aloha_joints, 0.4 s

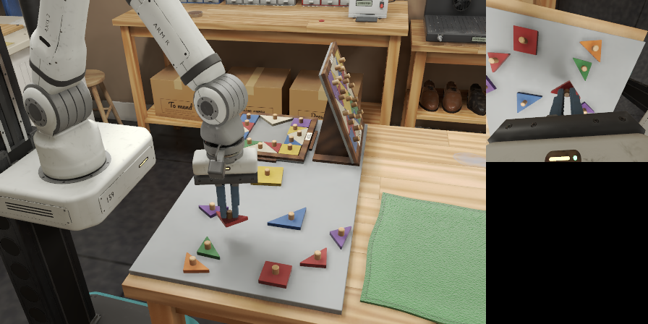R joints 14 21 120 0 38 58, 488 -111 978, 0 0 -100, -95 -30 0, 11. Torso joints 538. Base. Camera 752 -755 1504, -29 80 -52, 95 31 -5
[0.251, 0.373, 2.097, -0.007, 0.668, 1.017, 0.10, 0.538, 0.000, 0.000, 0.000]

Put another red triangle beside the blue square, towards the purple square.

[0.006, 0.302, 2.188, -0.002, 0.647, 1.426, 0.00, 0.538, 0.000, 0.000, 0.000]
